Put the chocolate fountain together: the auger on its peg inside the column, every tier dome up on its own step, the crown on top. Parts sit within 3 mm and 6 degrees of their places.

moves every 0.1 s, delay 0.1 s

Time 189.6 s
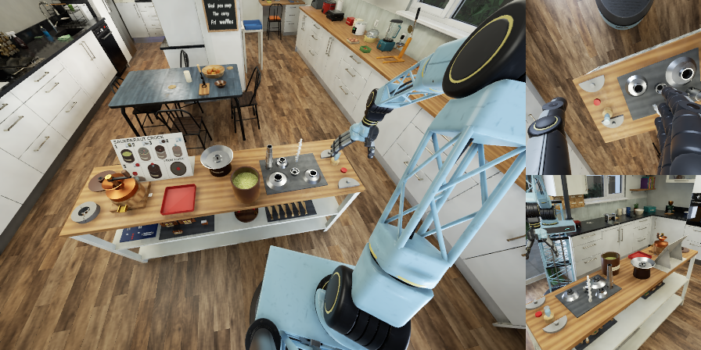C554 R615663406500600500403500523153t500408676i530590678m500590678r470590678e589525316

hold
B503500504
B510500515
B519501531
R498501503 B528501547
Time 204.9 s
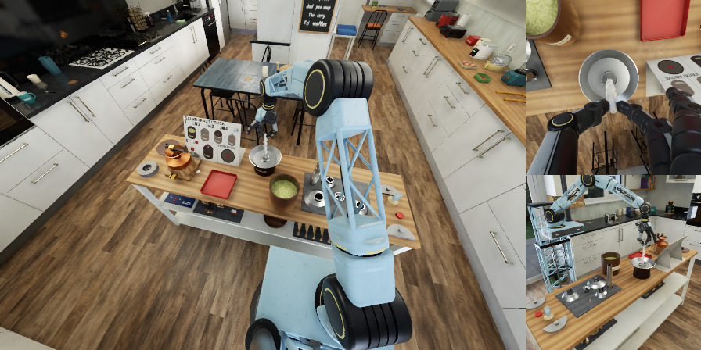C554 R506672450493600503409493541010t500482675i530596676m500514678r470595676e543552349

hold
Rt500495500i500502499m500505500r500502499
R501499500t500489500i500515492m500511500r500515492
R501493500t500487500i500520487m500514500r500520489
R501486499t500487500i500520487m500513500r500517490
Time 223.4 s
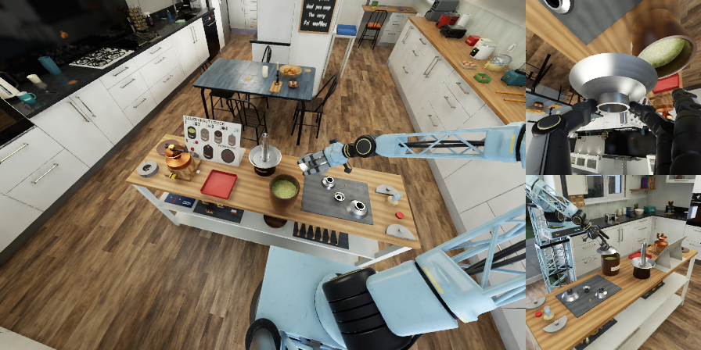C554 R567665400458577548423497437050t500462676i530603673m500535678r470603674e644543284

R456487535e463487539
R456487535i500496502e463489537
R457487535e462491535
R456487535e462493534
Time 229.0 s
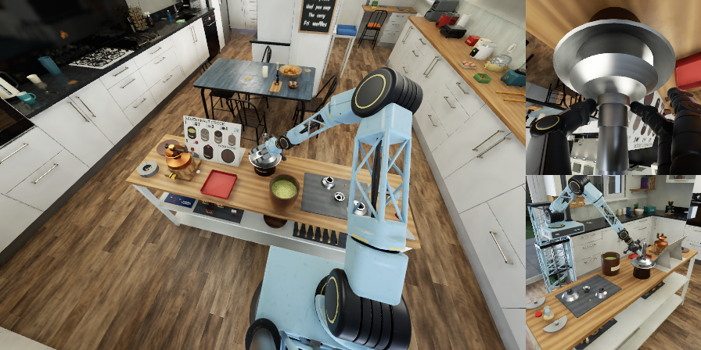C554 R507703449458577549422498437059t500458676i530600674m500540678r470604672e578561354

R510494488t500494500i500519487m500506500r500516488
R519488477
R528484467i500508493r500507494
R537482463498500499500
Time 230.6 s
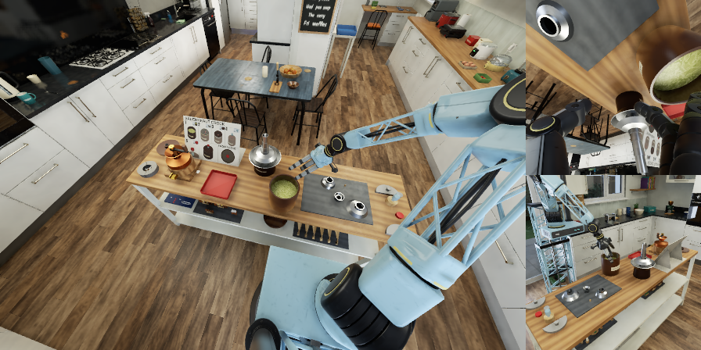C554 R570691407474591531417495445073t500451676i530623659m500547678r470625657e623543315

R548521476492502495500e515506492
R548521476492503495500e514506493
R548521476492503495500
R547521476492503495500
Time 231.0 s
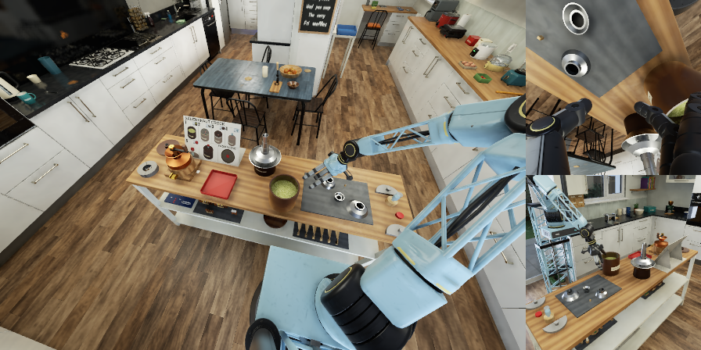C554 R589700397481596522415495448073t500451676i530623659m500547678r470625657e630546311

R548522476492502495500
R548522476492502494500
R548521476492502495500
R547521476493502495500
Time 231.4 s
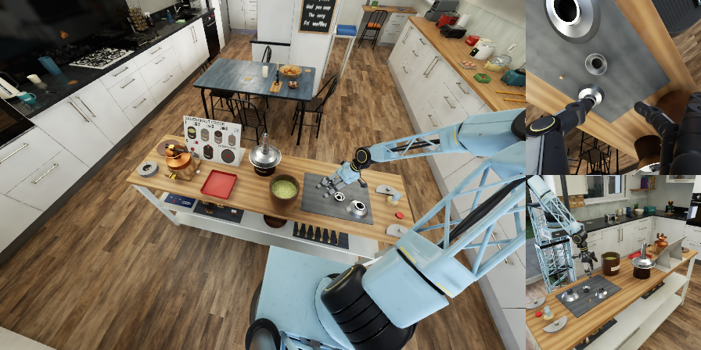C554 R609709386488599512413495451073t500451676i530623659m500547678r470625657e636549309

R547521476493502495500
R548522476494502495500
R547522476494502496500
R546521476495502496500
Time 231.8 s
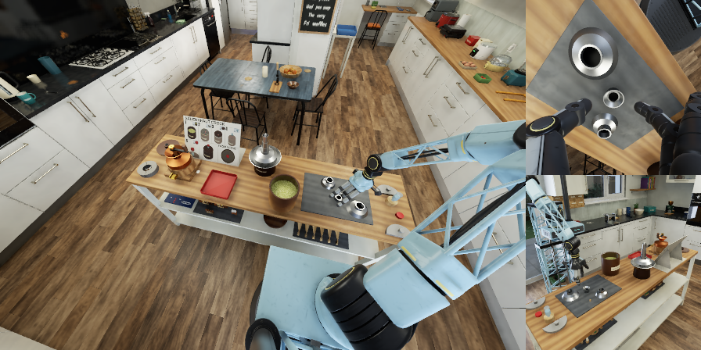C554 R629718376493600503412496454073t500451676i530623659m500547678r470625657e642554307

R543518478496502497500
R533514483
R521509490
R510505495
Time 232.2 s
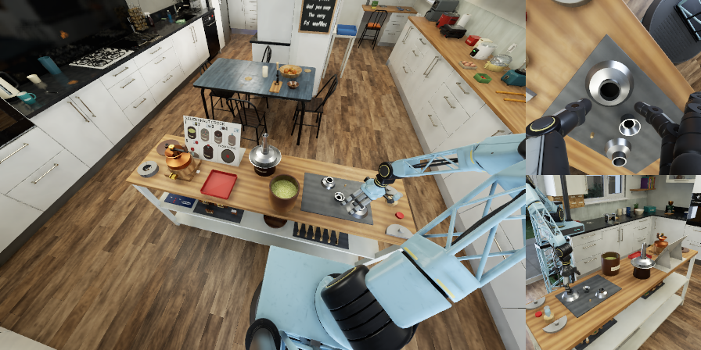C554 R644724368496600499411496455073t500451676i530623659m500547678r470625657e648559304

hold
hold
R499499500
hold
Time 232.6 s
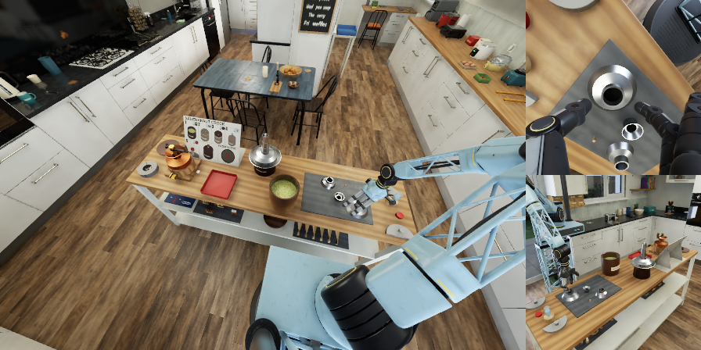C554 R646725368496600499411496456073t500451676i530623659m500547678r470625657e649560303

hold
R500504500t500502500i500502498m500498500
R500510500t500505500m500495500
R499519500
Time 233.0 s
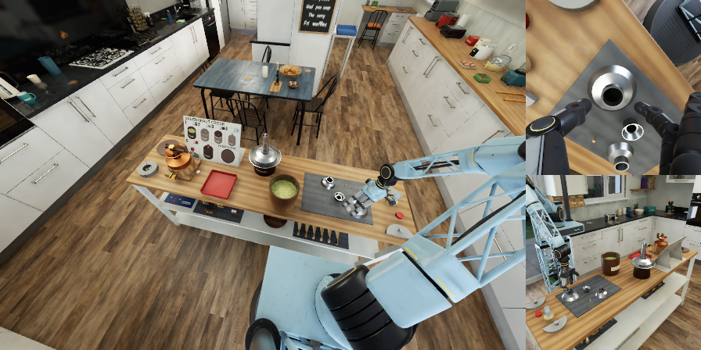C554 R646726367496600499411496456072t500451676i530623659m500546678r470625657e649560304

R499524500t500505500m500495500
R500522499t500505500m500495500
R500514500t500505500m500495500
R500506500t500505500m500495500
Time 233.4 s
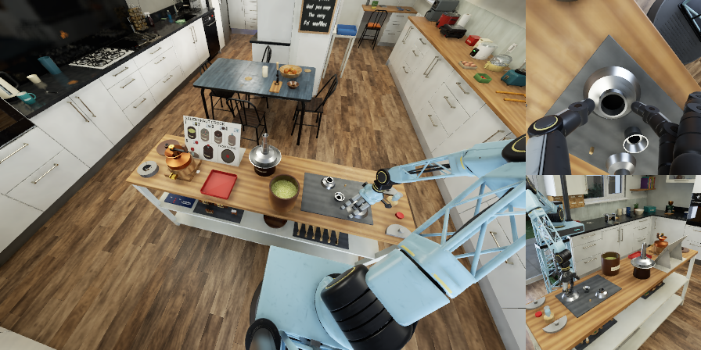C554 R645735367496600499411496456060t500457676i530622659m500540678r470625657e650566308

Rt500505500m500495500
Rt500505500m500495500
Rt500505500m500495500
Rt500505500m500495500
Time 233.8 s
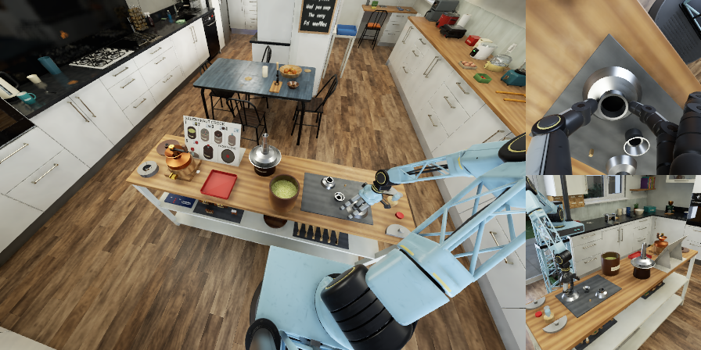C554 R645735367496600499411496456049t500462676i530622659m500534678r470625657e650567309

R500500500t500501500m500499500
Rt500507498i500500499m500488497r500497503
R500499500t500515496i500497503m500477493r500493506
R500493500t500520494i500493505m500470490
R500484500i500493506r500492506
R500469500500501500500t500520494i500492506m500470490r500492506
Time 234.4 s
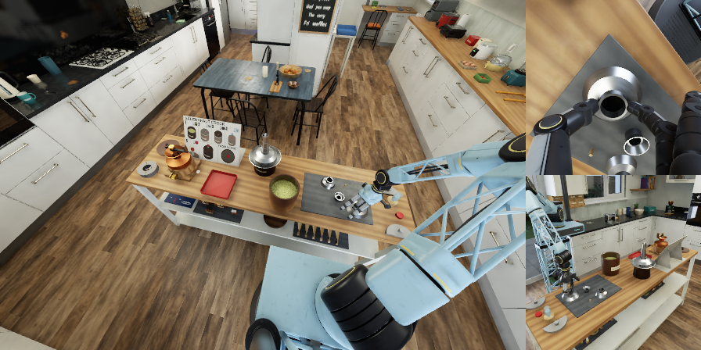C554 R645735367496600499411496456045t500464676i530618663m500532678r470619662e650566308

R500456500500502500500i500492505r500492506e494472477
R500446500500503500500i500493505r500492505e491467472
R500443499499504500500i500494503r500492505e488466471
R500442500499505500500i500494504r500492505
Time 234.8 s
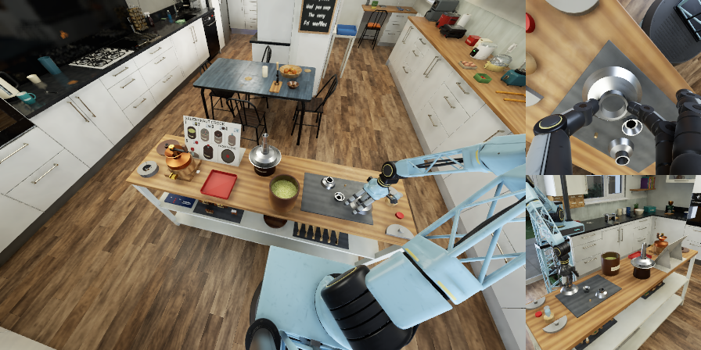C554 R646719367497600499409497458044t500465675i530608670m500532678r470610668e647555300

R500442501500505500500i500496502r500492505
R500443500500505501500i500495502r500493504
R499443500500505501500i500498501
R495446503499505501500i500497502
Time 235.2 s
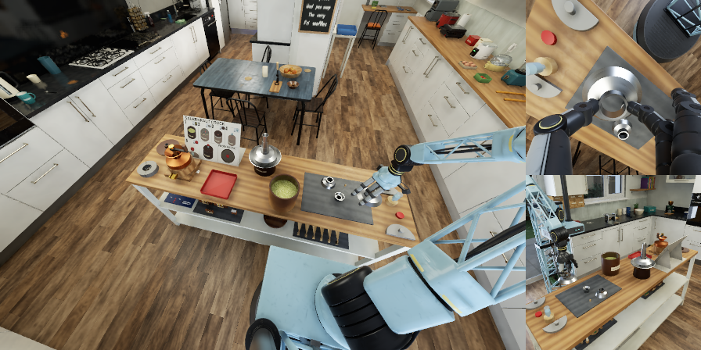C554 R646695367497600499407497464044t500465675i530602673m500532678r470601674e640541289

R489449507499505500500i500496502r500498501
R480458512499505500500i500497501r500498501
R472466517500505500500
R463478522500505501500i500498500
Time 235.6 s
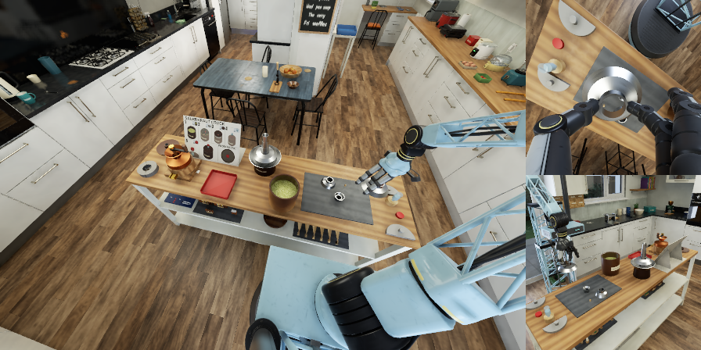C554 R642674370497600499404497471044t500465675i530598675m500532678r470598675e631530283

R456485527500505501500i500497501r500499500
R452491529500506500500
R451492529500506500500e483498523
R451493528500506500500r500498501e485500523
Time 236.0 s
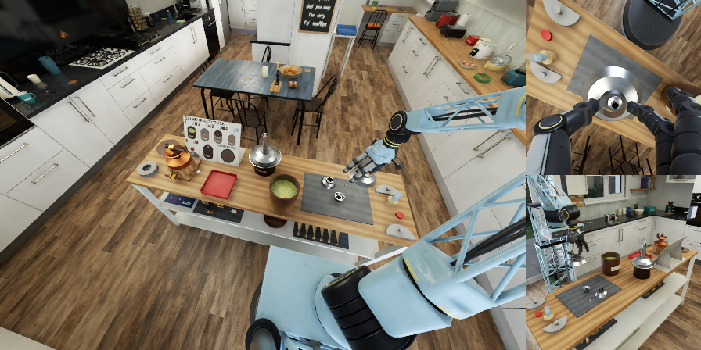C554 R625667380497600499402496478044t500465675i530595676m500532678r470597676e622527289

R451493528500506500500
R451493529500506500500
R450493530500506501500
R451493529500506501500
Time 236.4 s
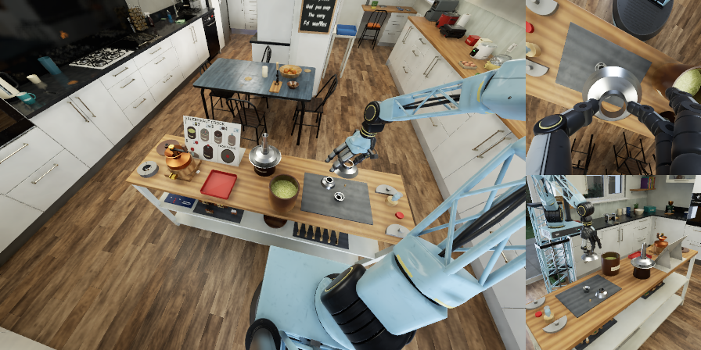C554 R605665392497600499401497487044t500465675i530595676m500532678r470595676e614527299

R452493528501506501500
R452492528501505500500
R451492529501505500500
R451493529500506500500
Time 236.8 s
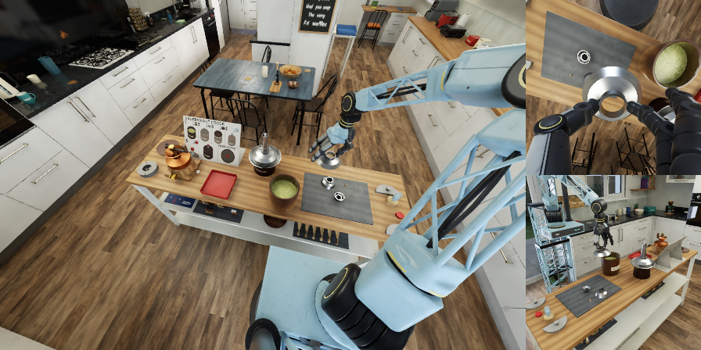C554 R585662404496600500400496495044t500465675i530595676m500532678r470595677e606528309

R451494529500506500500
R451493528500506500500
R451492528501506500500
R451492529501506501500e479512525
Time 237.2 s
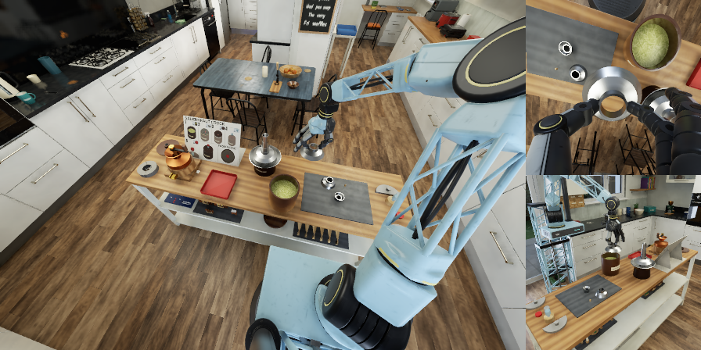C554 R565659415497600499400497504044t500465675i530595676m500532678r470595677e597531320

R451493529500505501500e479514526
R452493529500505500500e477515526
R451493528501505500500
R451493528501505500500
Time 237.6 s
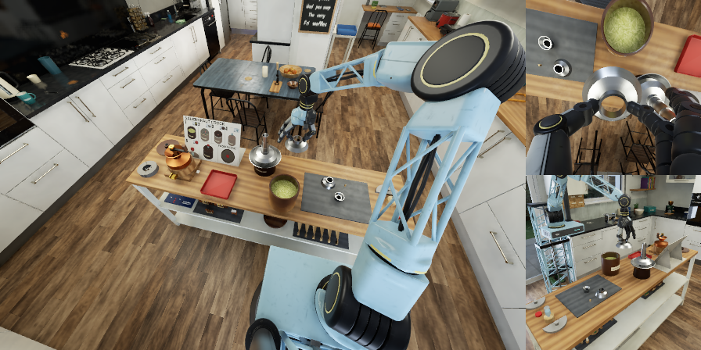C554 R545656427497600499401497512044t500465675i530595676m500532678r470595677e587537331

R452494528501505500500
R452496529500505500500
R451498529501504500500
R453501527501504500500
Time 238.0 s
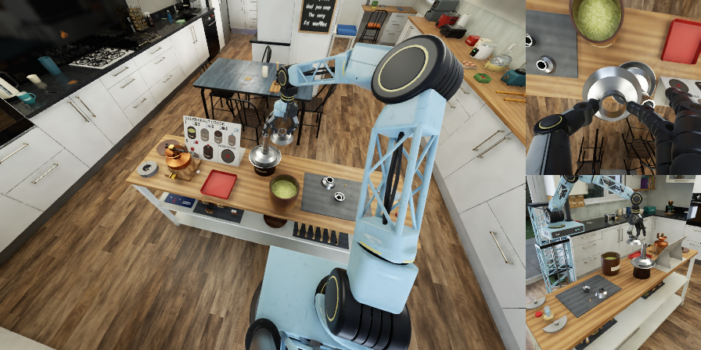C554 R526654439497600500402497519044t500465675i530595676m500532678r470595677e575544341

R457503525501503500500
R468503519
R479503512
R491501505
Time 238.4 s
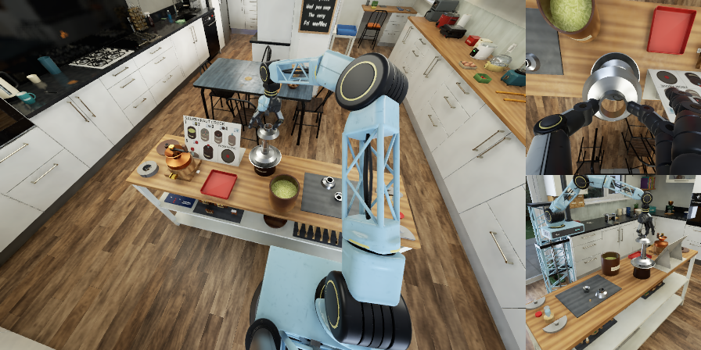C554 R509655449497600500403497523044t500465675i530595676m500532678r470595677e563553350

hold
hold
hold
R500503500
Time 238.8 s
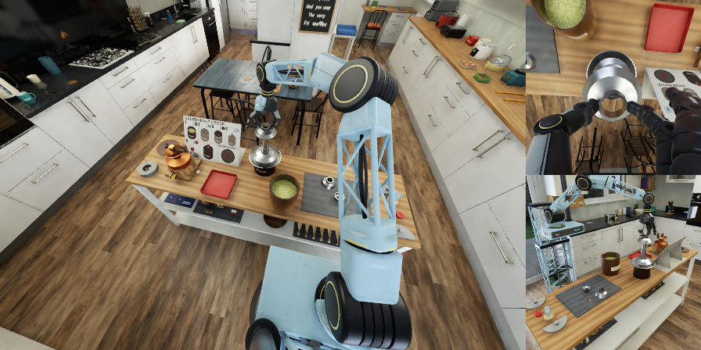C554 R506655451497600500403497523044t500465675i530595676m500532678r470595677e561555352

R500509500500500501500
R500519500
R501527500
R501533499501500500500
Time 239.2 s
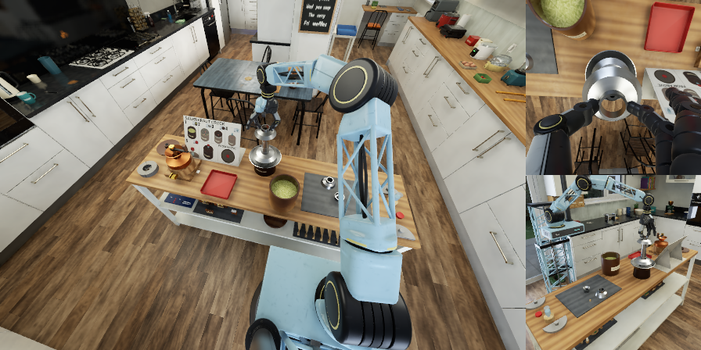C554 R506659451496600500403496523044t500465675i530595676m500532678r470595677e561556353

R500534499e504512508
R500531499
R501527500
R500519500
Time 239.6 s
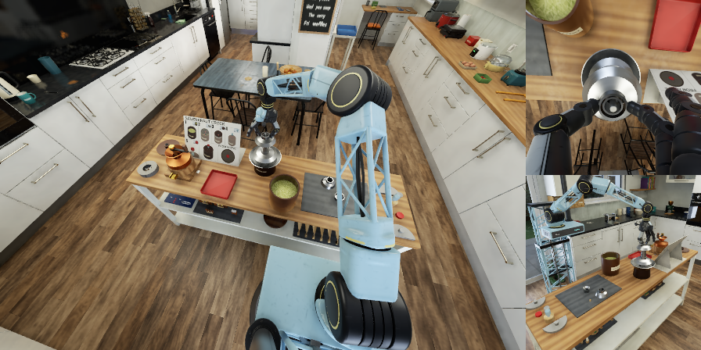C554 R506673451496600501403496523044t500465675i530595676m500532678r470595677e562561356

R500513500
R501508500
R501506499
R500503500
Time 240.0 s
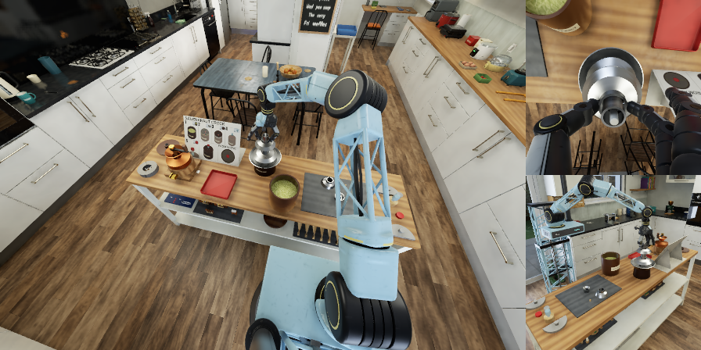C554 R506679450496600501403496523044t500465675i530595676m500532678r470595677e562564357

R500501500
hold
hold
hold
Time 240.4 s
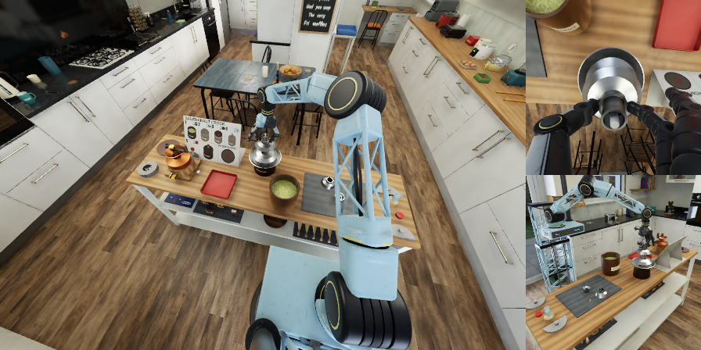C554 R506680450496600501403496523044t500465675i530595676m500532678r470595677e562564358

R500507500
R500515500
R500521500
R500519499
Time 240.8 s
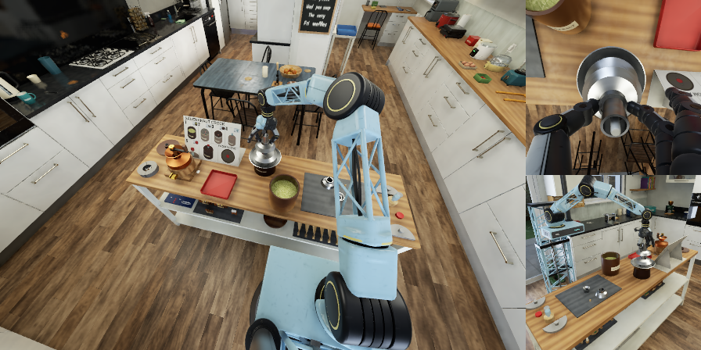C554 R506684451496600501403496523044t500465675i530595676m500532678r470595677e562566358

R500513499
R500507499
R500503500
hold
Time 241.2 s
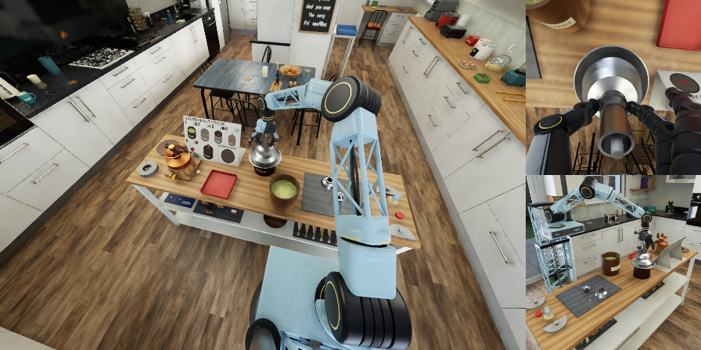C554 R506689450496600501403496523044t500465675i530595676m500532678r470595677e561568360

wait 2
R500501499t500510498m500484496
Rt500501500m500499500
Rt500499500m500501500
R500500500
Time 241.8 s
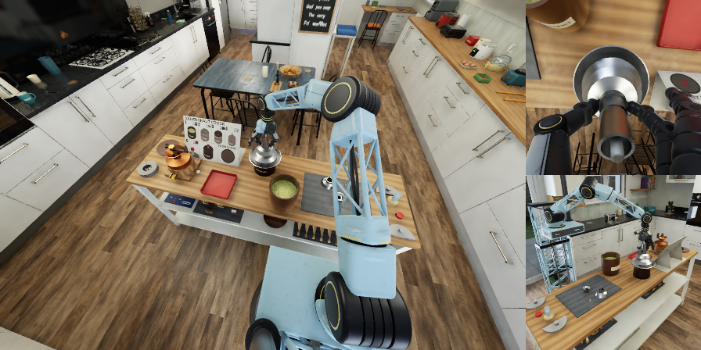C554 R506690450496600501403496523046t500464676i530595676m500533678r470595677e561569360

Rt500499500
Rt500499500m500500499
Rt500495500i500502499m500504500r500502499
R500500499t500490500i500515492m500510500r500516491
R499497494t500490500i500517491m500510500r500517491
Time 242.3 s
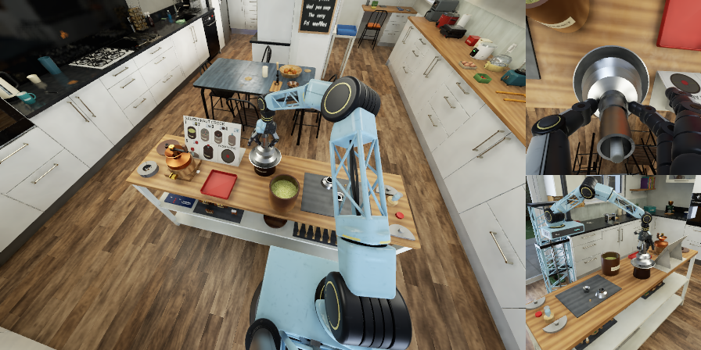C554 R506690450496600501403496523052t500461676i530596676m500536678r470596676e561569360

R498493487t500494500i500516490m500507500r500516490
R500486475t500498500i500516489m500502500r500515489
R504481467i500513490r500512491
R517479462i500510492r500510492
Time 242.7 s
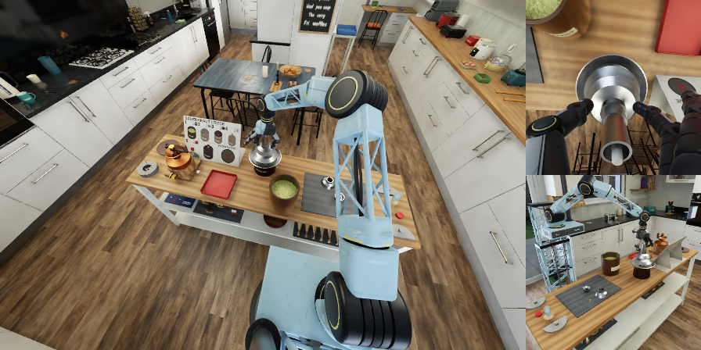C554 R506686443496600502403496523067t500454676i530618663m500544678r470616664e562564357

R530480463r500505495
R540482466i500505496r500502498
R545485469r500504496
R548490473i500504497r500505496e533479476
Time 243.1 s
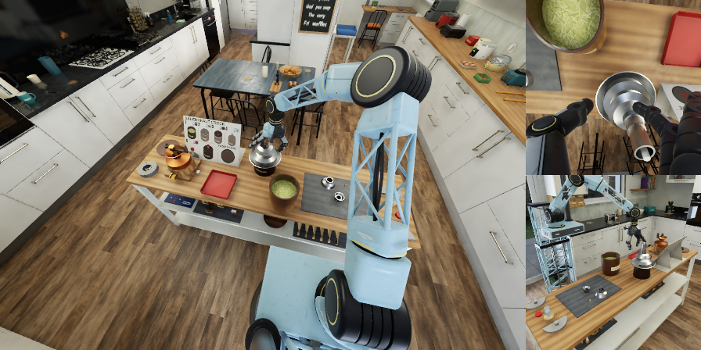C554 R518679429496600502403496523067t500454676i530623659m500544678r470621661e570548346

R550497476i500501499r500505496
R552506481
R552514486r500501499
R550521491
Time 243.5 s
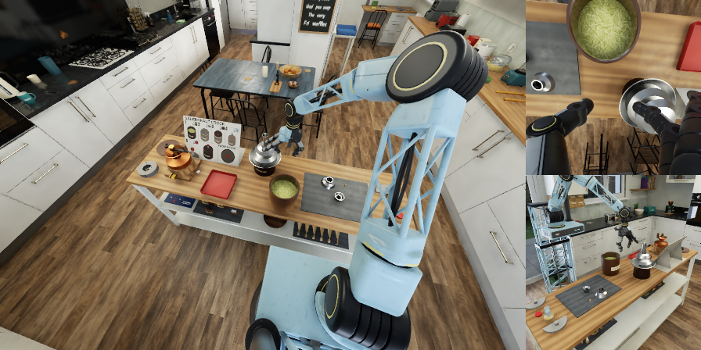C554 R538678420496600502403496523067t500454676i530623658m500544678r470624658e583541337

R549527495i500502498
R548530497499500500500
R547530497
R547530497
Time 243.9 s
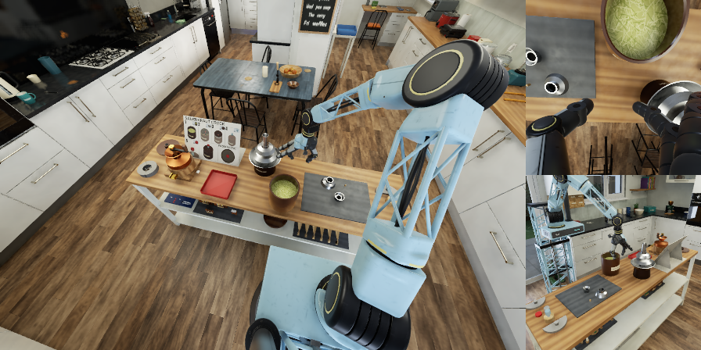C554 R558689418496600501403496523067t500454676i530623659m500544678r470624658e593543336

R547530497
R547531498
R547531498
R546530498i500503497
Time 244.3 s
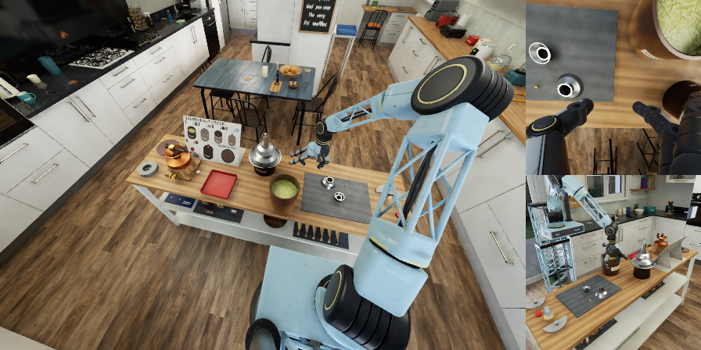C554 R577702417496600500403496523067t500454676i530623659m500544678r470624658e603550337

R548530497e527521501
R548530497e528522501
R546531497e527523501
R544529498e524522500
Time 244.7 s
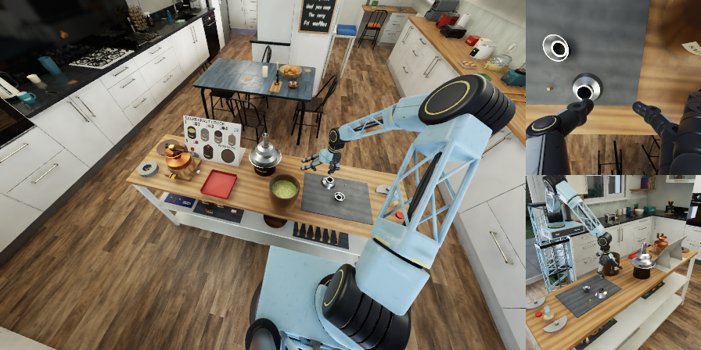C554 R596714415496600500403496523067t500454676i530622659m500544678r470624658e614559338

R541527497e522522500
R531519498e516516499
R520512499e510510499
R508505500e504504500
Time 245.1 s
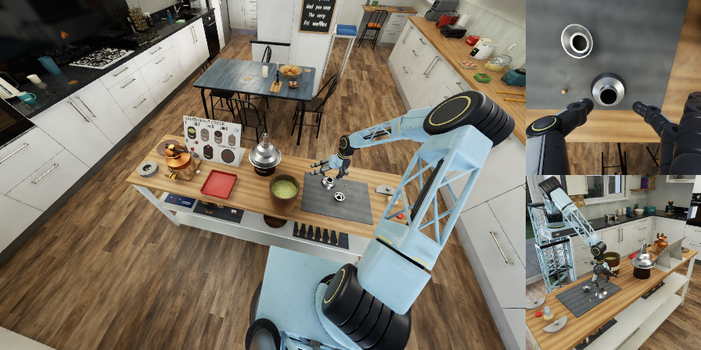C554 R610724414495600500403495523067t500454676i530622659m500544678r470623658e623568338

Re501501501
hold
R500500500
R500500500
R500502500t500503500i500502498m500497500
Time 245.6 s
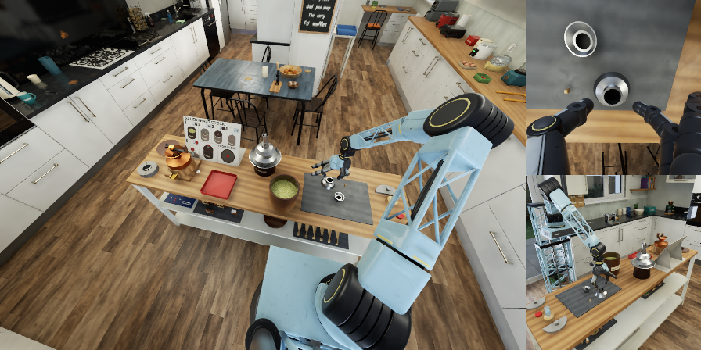C554 R612725415496600501403496523067t500454676i530622659m500544678r470623658e625569338

R500507500t500505500m500495500
R500514500
R500522500t500505500i500503497m500495500
R500523499t500505500m500495500
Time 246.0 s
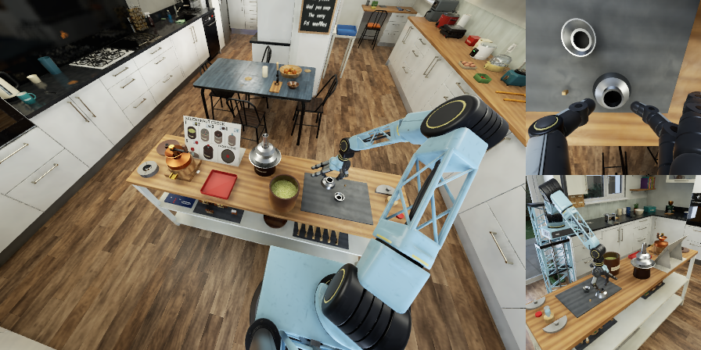C554 R612729415496600501403496523059t500457676i530621660m500540678r470623658e625571339

R500518500t500505500m500495500
R500510500t500505500m500495500
R500504500t500505500m500495500
Rt500505500m500495500
